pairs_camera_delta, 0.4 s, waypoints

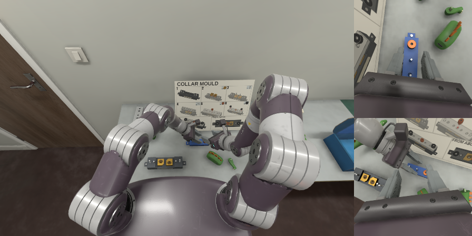R 166 93 800, -36 -8 93, 86 -42 30, 56. L 136 124 944, 68 45 58, -6 82 -57, 40. Base. Camera 917, 0 -57 -82

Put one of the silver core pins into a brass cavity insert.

R: position x=+0 y=+0 z=+0 | L: position x=+3 y=+14 z=+19 rotation rx=-0.5 ry=+0.0 rz=+0.0 grip=-17
